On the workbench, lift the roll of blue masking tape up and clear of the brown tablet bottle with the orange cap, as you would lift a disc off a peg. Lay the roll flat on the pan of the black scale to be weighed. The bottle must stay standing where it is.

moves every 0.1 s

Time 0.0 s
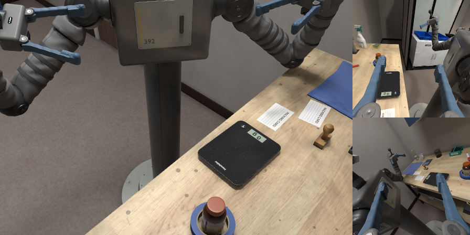C544 R445589409598516510503539408124e371658428 L569600448416519449448504586124e616667506

hold
R502503498
R505507494499501502500
R512517485498503504500
R520527476497505506500
R528538467496507508500
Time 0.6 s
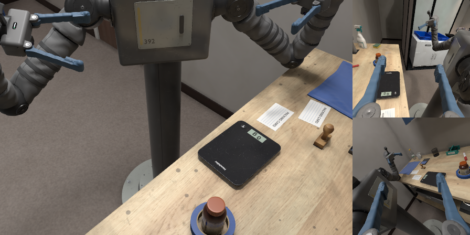C544 R449594405598520507499538407124e371658429 L569600448416519449448504586124e616667506

R533545462496508509500
R535549459495510510500e504507503
R536550457495510510500e506507500
R537551457495510511500e508507498
R537551458495510511500e509505495
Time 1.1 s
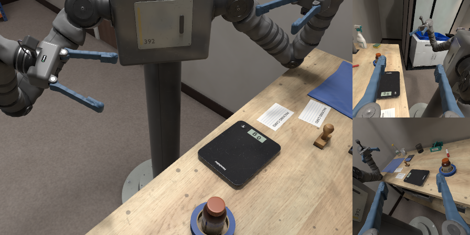C544 R463613388594532495484531406124e372660430 L569600448416519449448504586124e616667506

R538551458495510511500e512505493
R538551459494510511500e514506491
R538551459494510511500e518507489
R539551460494510511500
R539551460495511510500
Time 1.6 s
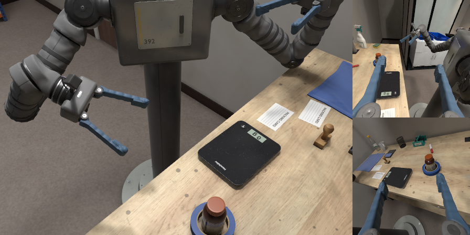C544 R478634372587545480468520407124e378663426 L569600448416519449448504586124e616667506

R540551461495511510500
R540551462494510511500
R541551463494510511500
R540549465494510511500e537511486
R539547468495509510500
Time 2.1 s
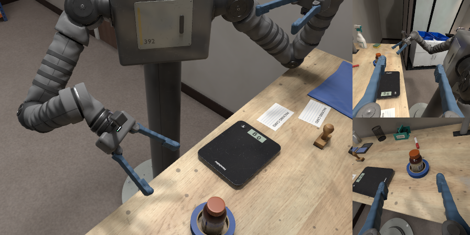C544 R495655356576556466454508412124e390666420 L569600448416519449448504586124e616667506

R533538474496508508500
R525529481497506506500
R515517489
hold
R503503498
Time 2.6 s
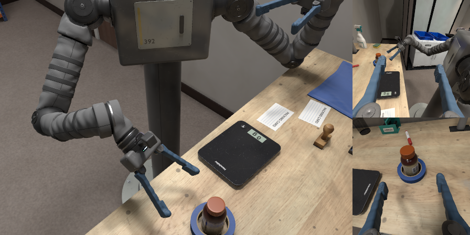C544 R504666349568560458447501415124e400669417 L569600448416519449448504586124e616667506

R501501499499501500500
hold
hold
hold
R504502498
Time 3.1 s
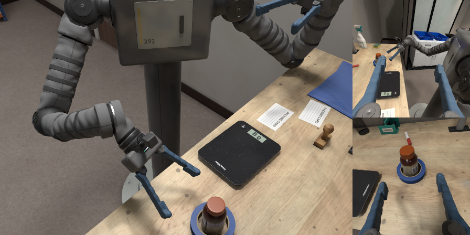C544 R505667349568560457447500415124e400669417 L569600448416519449448504586124e616667506

R509506494
R519512488
R528518483e523500491
R535523479e526497488
R537525477
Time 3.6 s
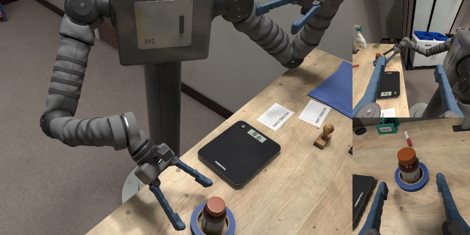C544 R514673343568560458447500415124e407669415 L569600448416519449448504586124e616667506

R534523479
R529520482
R521515487
R514510491
R509506495
